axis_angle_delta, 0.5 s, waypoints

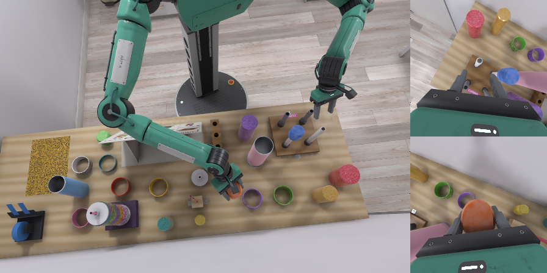R 738 -212 983, 49 14 -86, 29 -96 1, 62. L 606 240 1052, 44 -1 -90, 0 -100 1, 55. Base. Camera 811 -320 1975, -31 9 -95, 40 92 -4

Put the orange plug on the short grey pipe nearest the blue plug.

right position: -8.2 10.3 6.7; rotation: 0.01 0.01 1.00 12.5; gripper: 6.1
left position: -2.9 12.9 2.3; rotation: 0.01 0.14 0.99 13.8
base: 0.0 0.0 0.0
